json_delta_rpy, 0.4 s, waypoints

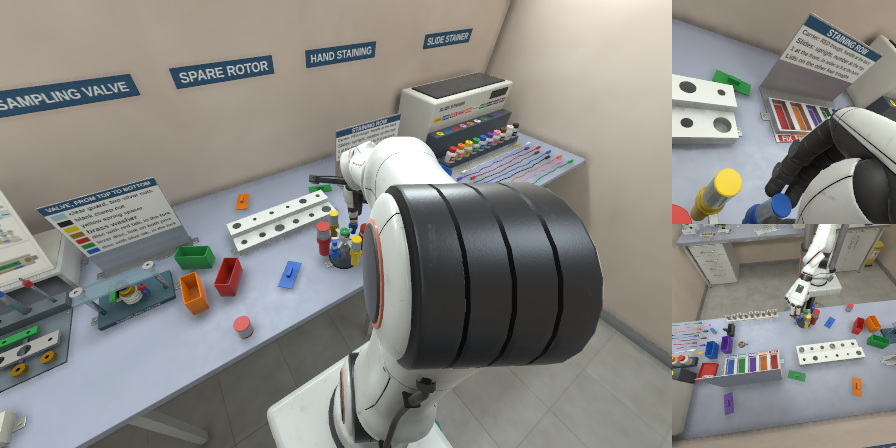R 493 -252 152, 0 -1 -100, 76 -65 0, 19, tips 21 44 177, 34 84 178, 9 84 178, -14 61 79, -31 59 72. Base. Head -32 45. Camera 10 113 702, 60 -37 -70, -52 -85 0

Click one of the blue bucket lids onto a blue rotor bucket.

{"arm": {"position": {"x": 0.3, "y": 0.0, "z": 39.4}, "rotation": {"roll": 0.7, "pitch": 0.1, "yaw": 0.0}, "grip": 0.30, "thumb": {"thumb_x": -0.1, "thumb_y": -9.7, "thumb_z": 0.0}, "index": {"index_x": -0.7, "index_y": 13.9, "index_z": 0.0}, "middle": {"middle_x": 0.1, "middle_y": 13.1, "middle_z": 0.0}, "ring": {"ring_x": 0.0, "ring_y": -2.2, "ring_z": 5.2}, "little": {"little_x": -0.1, "little_y": -1.2, "little_z": 4.2}}, "base": {"forward": 0.2, "left": 0.0, "turn_left": 0.0}}
